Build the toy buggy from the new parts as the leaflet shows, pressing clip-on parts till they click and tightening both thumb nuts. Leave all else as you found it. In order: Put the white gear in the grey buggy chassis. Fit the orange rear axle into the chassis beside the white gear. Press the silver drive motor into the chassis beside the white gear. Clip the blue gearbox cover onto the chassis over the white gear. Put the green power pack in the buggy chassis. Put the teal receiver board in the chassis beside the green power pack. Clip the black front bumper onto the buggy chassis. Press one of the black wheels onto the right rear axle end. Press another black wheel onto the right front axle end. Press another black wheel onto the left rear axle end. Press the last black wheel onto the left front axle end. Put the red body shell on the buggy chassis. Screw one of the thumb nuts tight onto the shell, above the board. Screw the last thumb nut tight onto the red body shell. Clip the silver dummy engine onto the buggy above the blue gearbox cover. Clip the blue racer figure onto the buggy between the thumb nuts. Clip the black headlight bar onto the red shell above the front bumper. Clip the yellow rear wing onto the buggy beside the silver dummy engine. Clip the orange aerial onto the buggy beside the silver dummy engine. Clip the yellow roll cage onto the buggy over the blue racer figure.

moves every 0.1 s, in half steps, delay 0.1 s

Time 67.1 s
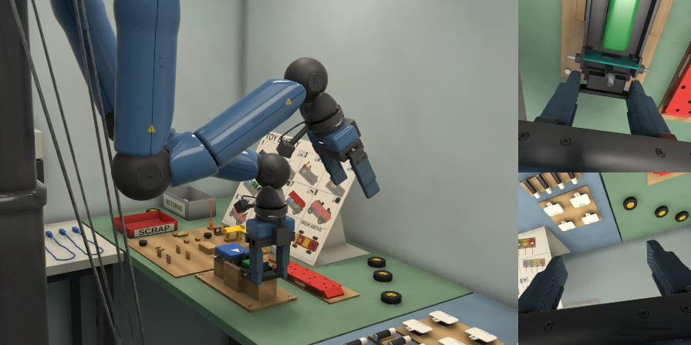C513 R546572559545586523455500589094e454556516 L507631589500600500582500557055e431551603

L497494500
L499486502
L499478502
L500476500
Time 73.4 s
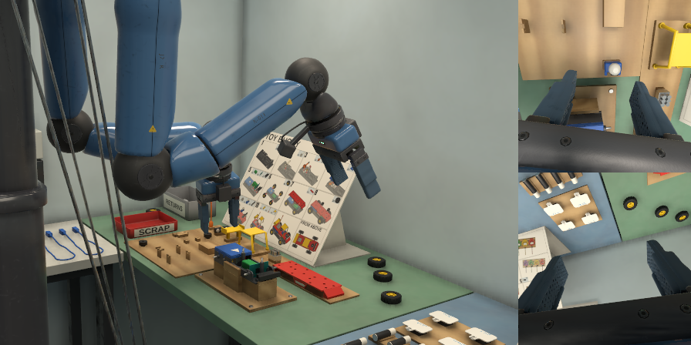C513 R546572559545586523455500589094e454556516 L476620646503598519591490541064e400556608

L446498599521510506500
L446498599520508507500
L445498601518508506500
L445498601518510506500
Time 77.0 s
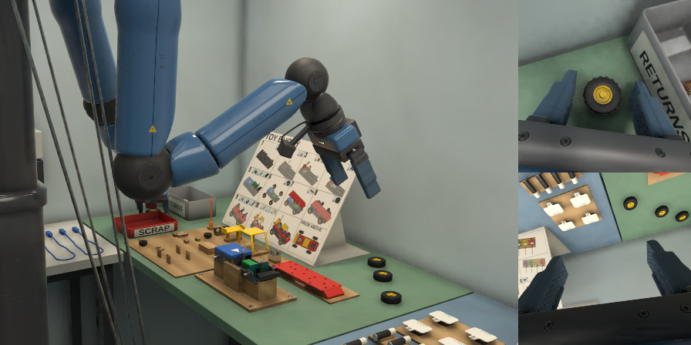C513 R546572559545586523455500589094e454556516 L421640748494571571600500509063e410547647

L500498500500500500460
L500500500500500500460
L498500499500500500490
L500500500500500500490
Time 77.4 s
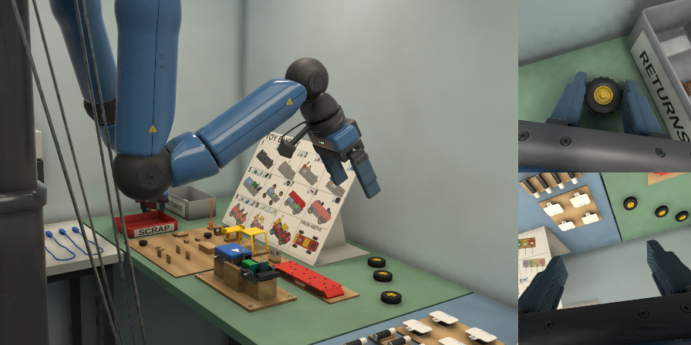C513 R546572559545586523455500589094e454556516 L421640748493571570600500509043e410547647

L499500502500500500490
hold
hold
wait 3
L500480500
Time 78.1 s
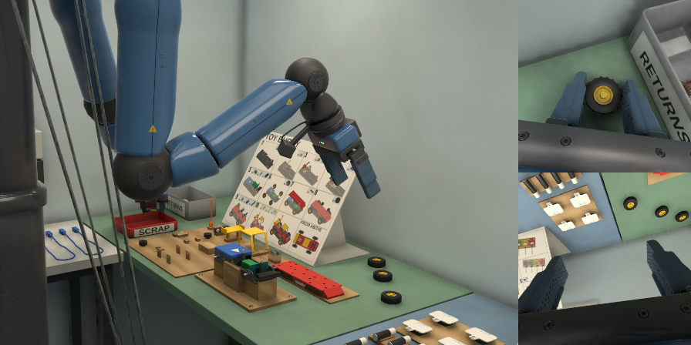C513 R546572559545586523455500589094e454556516 L421640748493571570600500509043e410547648

L502462494500498497500
L516454472496492485500
L534452448494486471500
L548454429493478460500
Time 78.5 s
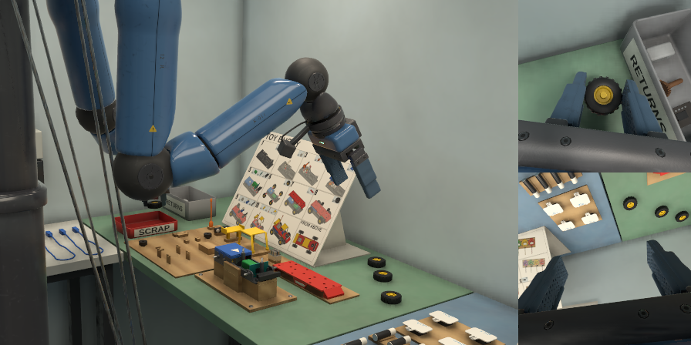C513 R546572559545586522455501589094e454556517 L424632744496573568599493513043e408551638

L554458418489474454500
L556460415486472452500
L559462414483470450500
L559462414481468451500
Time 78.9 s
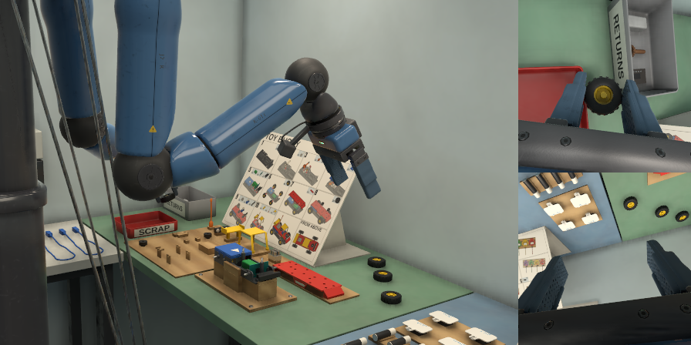C513 R546572559545586522455500589094e454556516 L436623725509578562586462535043e404556619

L557460413479468454500
L557460413477470453500
L557460413476468455500
L556460412475468456500
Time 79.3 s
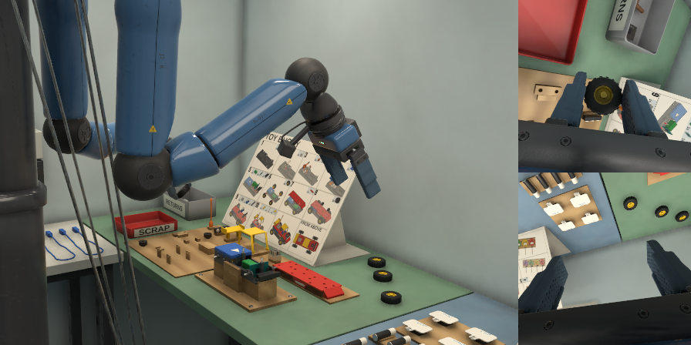C513 R546572559545586522455501589094e454556517 L448614706524581553558444560043e399556605

L554462411472468457500
L548466406469468457500
L541472401468468459500
L533478395469468462500
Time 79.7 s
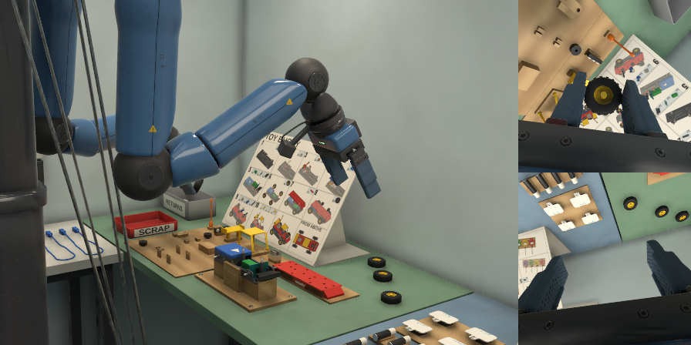C513 R546572559545586522455501589094e454556516 L459605685538582543522447582043e392555596

L526484392467468461500
L517492390464468461500
L510496390463470463500
L507498390462470464500
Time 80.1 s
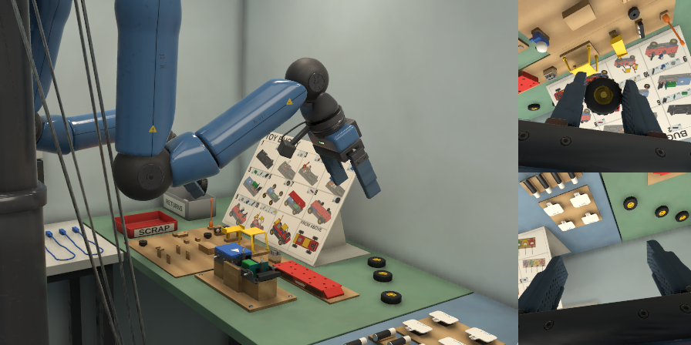C513 R546572559545586522455500589094e454556517 L464602661552579533488468594043e379551586

L507500390459470467500
L504500394461472469500
L504502398461474471500
L504500414466480475500
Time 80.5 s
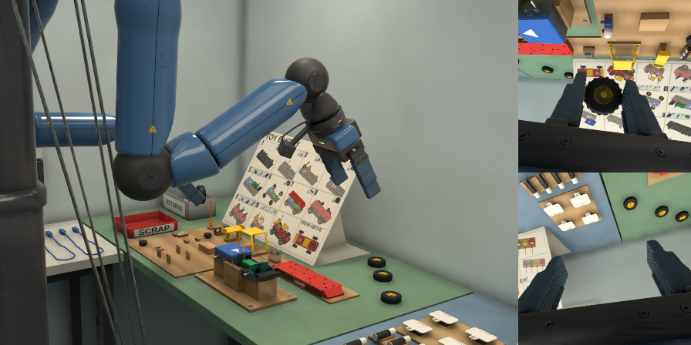C513 R546572559545586523455500589094e454556516 L465601637564573524463501593043e361544584

L504500431472484481500
L503502440475486484500
L503500442476486485500
L502500444478488486500
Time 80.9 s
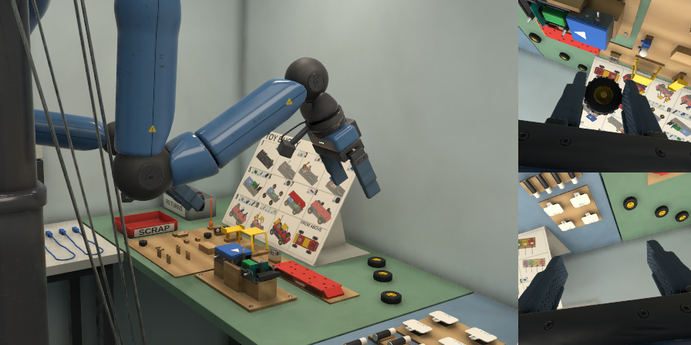C513 R546572559545586523455500589094e454556516 L466601622572567518454527585043e349540598

L503500445477490488500
L503498445475488486500
L506496452478488486500
L520498477486494492500
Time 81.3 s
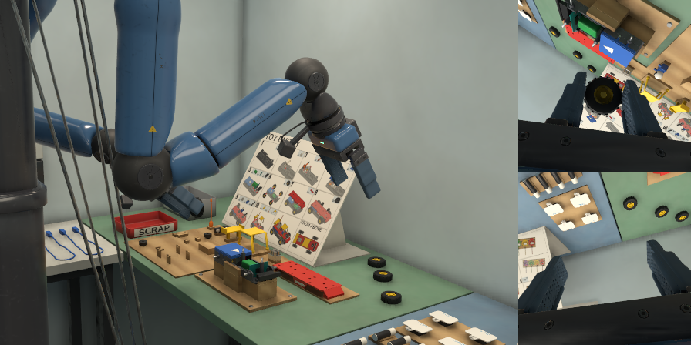C513 R546572559545586523455500589094e454556517 L466601610577563513451545574043e347538619

L530500503494498498500
L529498511
L520498510
hold
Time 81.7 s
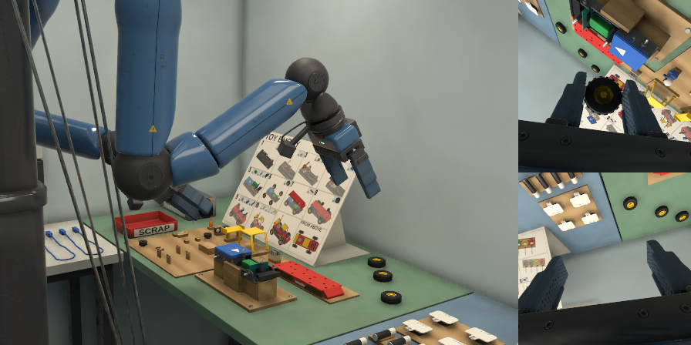C513 R546572559545586523455500589094e454556517 L472601610578562511450550571043e351541618

L502500504
L500500503498498499500
hold
L498500499500500500500
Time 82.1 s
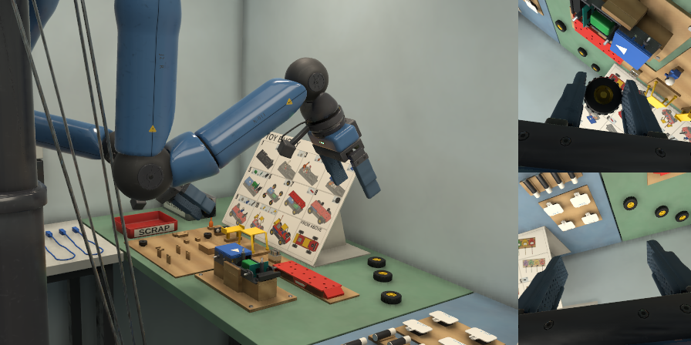C513 R546572559545586522455500589094e454556516 L472601611578561512450550571043e351542616

L498500499
R500508500e500508500 L500508500e500508500
R500522500e500522500 L500522500e500524500
R500536500e500536500 L500534500e500536500
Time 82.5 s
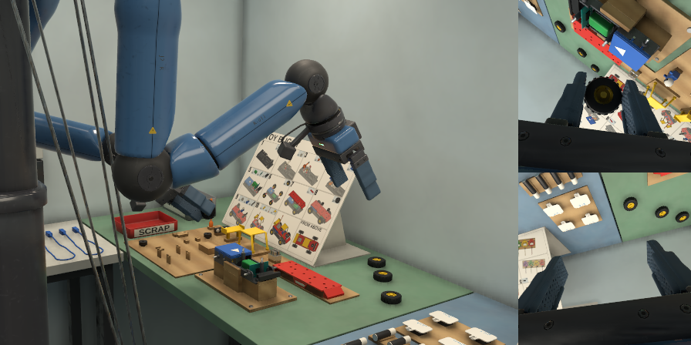C513 R546573559545586523455500589094e454557516 L472602611578561512450550571043e351542616

R500546500e497540498 L500546500e502542501
R500548500e496540499 L500550500e503542500
R500546500e497540498 L500546500e501540498
R500540500e500540500 L500538500e500540500
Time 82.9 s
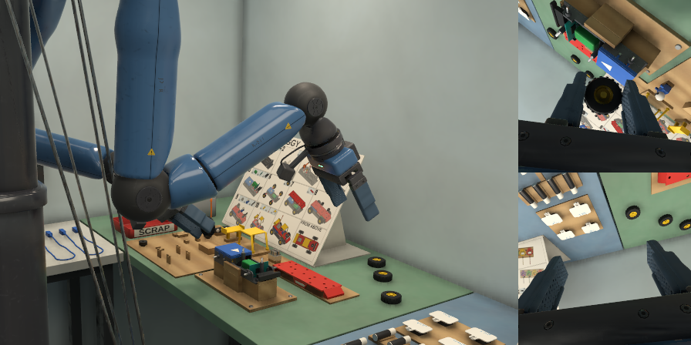C513 R546583559545586522455500589094e454565516 L472613611578561512450550571043e351551616

R500538500e502540501 L500536500e500540500
R500538500e500540500 L500538500e500540500
R500538500e500540500 L500538500e500540500
R500538500e500540500 L500538500e500540500
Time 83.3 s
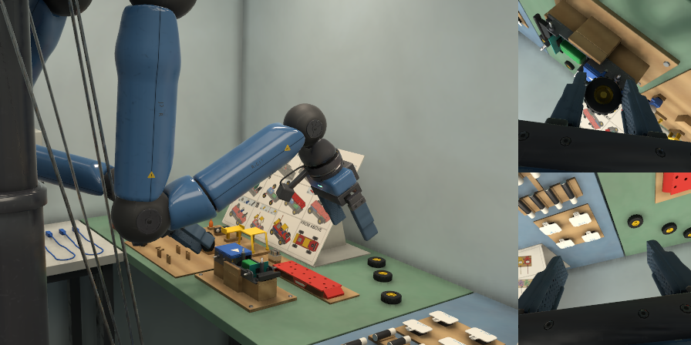C513 R546593559545586523455500589094e453574516 L472622611578561512450550571043e351560616

R500538500e500540500 L500538500e500540500
R500534500e502540501 L500536500e499540502
R500524500e506540502 L500524500e496536502
R500510500e506522502 L500510500
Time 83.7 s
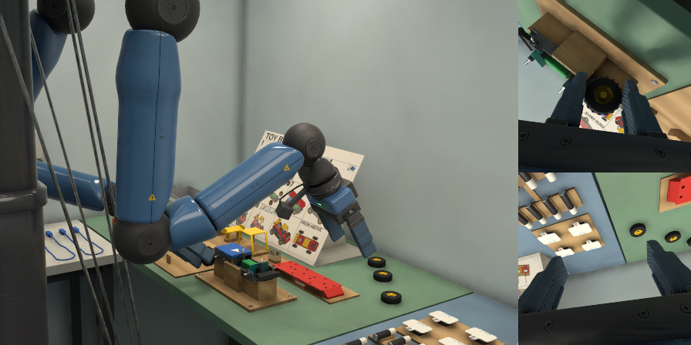C513 R546601559545586523455500589094e454583516 L472630611578561512450550571043e351569616

R500502500
hold
hold
hold
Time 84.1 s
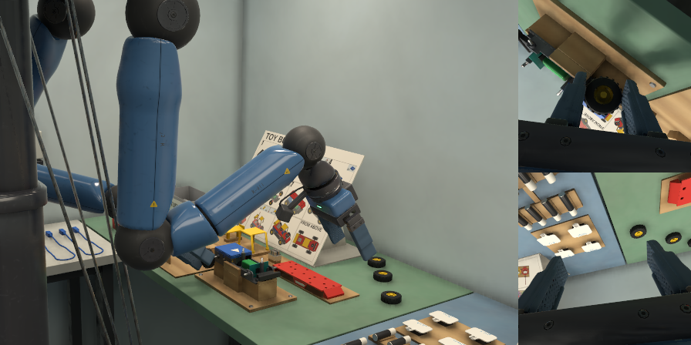C513 R546601559545586523455500589094e454586517 L472630611578561512450550571043e351571616

hold
L503502502
L506502505501498498500
L508502506
L508500506500500500500
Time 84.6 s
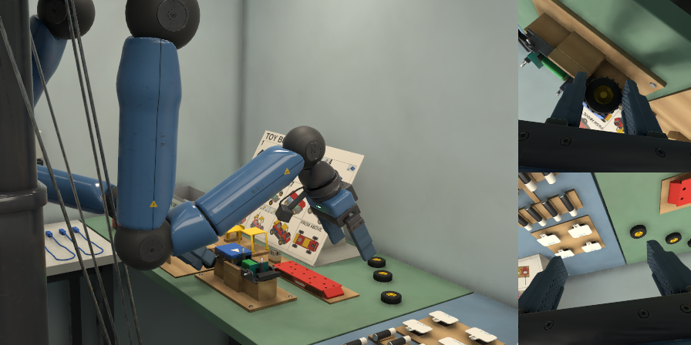C513 R546601559545586523455500589094e454586517 L473631611578561512450550571043e351571616

L508500506
L508498506
L510500507
L511500506
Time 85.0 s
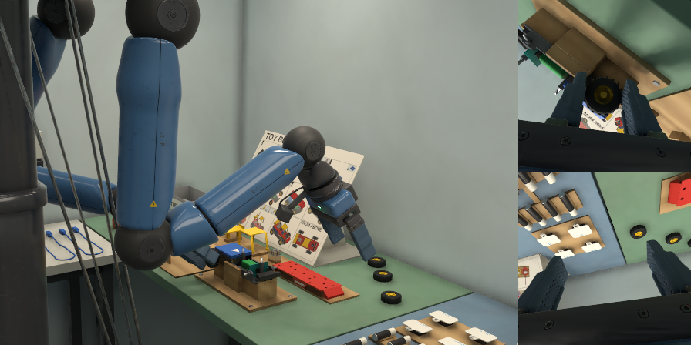C513 R546601559545586523455500589094e454586517 L475631613578561512450550571043e352572613

L510500507
L513500510
L517500510
L520500513
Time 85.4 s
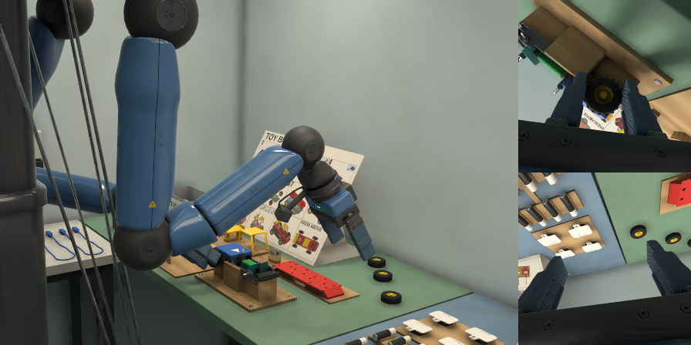C513 R546601558545586523455500589094e454586516 L476631613578561512450550571043e353573610

L522500514
L525500516
L505502504500500500500
L506502502501498498500
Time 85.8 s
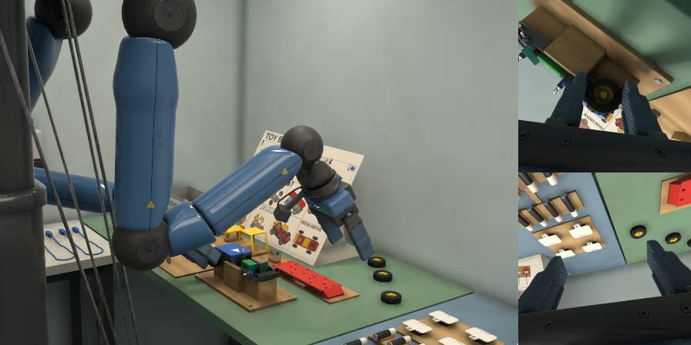C513 R546601558545586523455500589094e454586516 L476631614578562511451550571043e354573609

L506502505
hold
hold
hold
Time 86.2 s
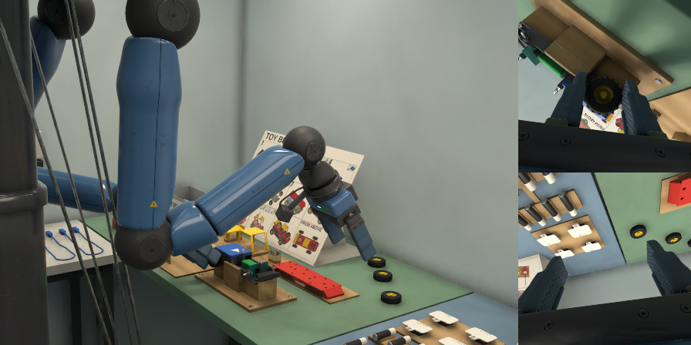C513 R546601559545586523455500589094e454586517 L476631613578561511451550571043e353573610

L502500501500500500500
hold
hold
hold
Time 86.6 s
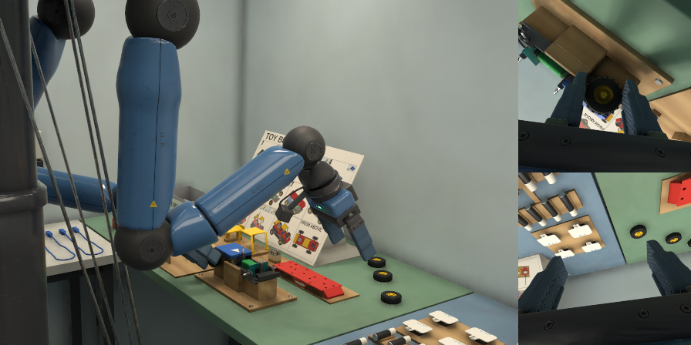C513 R546601559545586523455500589094e454586517 L476631613578561511451550571043e353573611

L500500500
hold
hold
hold
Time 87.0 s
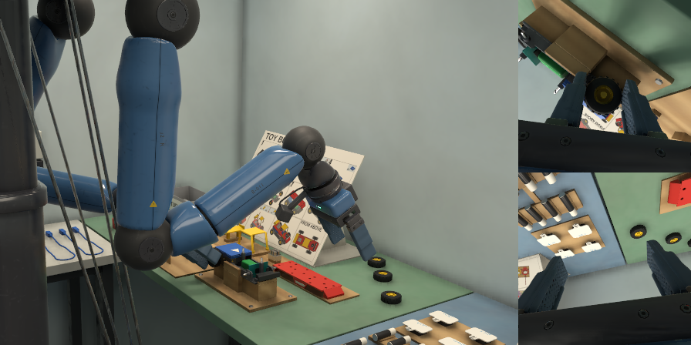C513 R546601559545586523455500589094e454586517 L476631613578561511451550571043e353573611

L500500500500500500513
hold
hold
hold
hold
